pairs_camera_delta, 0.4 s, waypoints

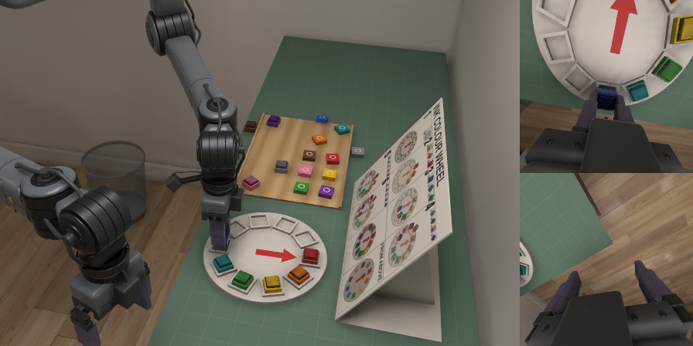R -211 224 823, -2 79 61, -53 51 -68, 94. L -80 123 1132, -2 79 61, -18 60 -78, 31. Base. Camera 1641, 2 -79 -61

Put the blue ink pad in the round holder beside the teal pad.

R: position x=+0 y=+0 z=+0 | L: position x=-1 y=+5 z=+4 rotation rx=+0.0 ry=+0.1 rz=-0.1 grip=-11 | base forward=+0 left=+0 turn_left=+0.0
